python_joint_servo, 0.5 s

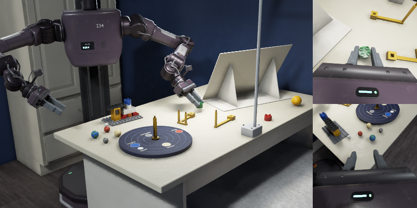R joints 66 64 -72 92 -48 30 -132, 557 -186 112, 22 79 -58, 96 -26 0, 45. L joints -26 64 4 125 -23 -72 -75, 457 432 41, 57 52 -64, 68 -74 0, 30. Torso joints 622. Base. Camera 2082 -149 604, -93 22 -31, 24 97 -3
right.servo_j([1.158, 1.123, -1.254, 1.603, -0.845, 0.531, -2.298])
right.gripper.move(0.045)
left.servo_j([-0.448, 1.112, 0.074, 2.190, -0.396, -1.263, -1.303])
left.gripper.move(0.030)
torso.move(0.622)
base.move(0.000, 0.000, 0.000)

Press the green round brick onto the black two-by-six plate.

left.servo_j([0.023, 1.088, -0.311, 2.253, -0.413, -1.390, -1.385])
left.gripper.move(0.000)
